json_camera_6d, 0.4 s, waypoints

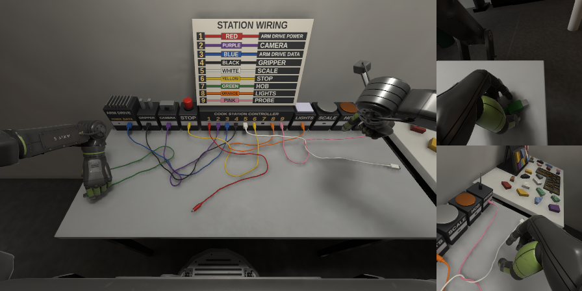R 423 -55 542, -3 32 95, 100 -6 5, 16, tips 15 25 124, 15 68 125, 6 44 74, -10 40 66, -21 39 59. L -444 163 611, -37 72 59, -48 -69 54, 15, tips 16 -25 124, 16 -68 125, 6 -43 74, -10 -40 66, -22 -39 60. Base. Head 0 51. Camera 1414, 0 -62 -78
{"right": {"position": [0.423, -0.055, 0.542], "rotation": [-0.078, -0.947, 0.312, 0.996, -0.064, 0.055], "gripper": 0.016, "thumb": [0.015, 0.025, 0.124], "index": [0.015, 0.068, 0.125], "middle": [0.006, 0.044, 0.074], "ring": [-0.010, 0.040, 0.066], "little": [-0.021, 0.039, 0.059]}, "left": {"position": [-0.444, 0.163, 0.611], "rotation": [-0.796, 0.088, -0.598, -0.482, -0.690, 0.539], "gripper": 0.015, "thumb": [0.016, -0.025, 0.124], "index": [0.016, -0.068, 0.125], "middle": [0.006, -0.043, 0.074], "ring": [-0.010, -0.040, 0.066], "little": [-0.022, -0.039, 0.060]}, "base": [0.000, 0.000, 0.000], "head": [0.001, 0.897]}

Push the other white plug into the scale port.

{"right": {"position": [0.423, -0.055, 0.542], "rotation": [-0.078, -0.947, 0.312, 0.996, -0.064, 0.055], "gripper": 0.016, "thumb": [0.014, 0.026, 0.124], "index": [0.015, 0.068, 0.125], "middle": [0.006, 0.043, 0.074], "ring": [-0.010, 0.041, 0.066], "little": [-0.021, 0.039, 0.059]}, "left": {"position": [-0.444, 0.163, 0.611], "rotation": [-0.796, 0.090, -0.598, -0.483, -0.691, 0.539], "gripper": 0.000, "thumb": [0.017, -0.046, 0.118], "index": [0.018, -0.048, 0.120], "middle": [0.006, -0.043, 0.070], "ring": [-0.010, -0.040, 0.062], "little": [-0.021, -0.039, 0.056]}, "base": [0.000, 0.000, 0.000], "head": [0.002, 0.897]}
